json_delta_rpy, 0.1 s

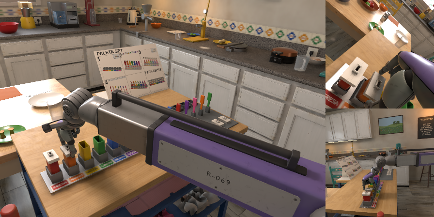R 722 244 102, -1 1 -100, 100 4 -1, 37, tips 15 8 122, 16 85 123, 7 34 78, -8 29 69, -18 31 61. Base. Camera 39 409 589, 68 -57 -46, -62 -78 4

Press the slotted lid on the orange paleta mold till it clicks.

{"arm": {"position": {"x": 2.6, "y": 0.2, "z": 7.7}, "grip": 0.41, "thumb": {"thumb_x": 0.0, "thumb_y": 1.0, "thumb_z": 0.0}, "middle": {"middle_x": 0.0, "middle_y": 0.8, "middle_z": 2.3}, "ring": {"ring_x": 0.0, "ring_y": -0.3, "ring_z": 2.1}}}
